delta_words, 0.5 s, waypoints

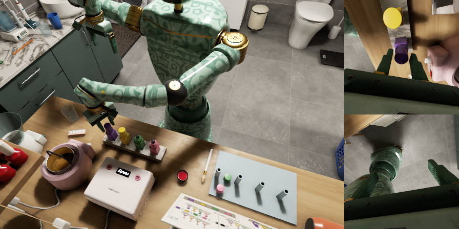R -326 521 809, 0 100 0, -84 0 54, 110. L -301 687 483, 1 100 0, -70 0 -71, 37. Base. Camera 805, -3 79 61, 100 4 0

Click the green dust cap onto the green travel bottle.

R right 0 L up 22 tipaway 0 close 1 B500500500
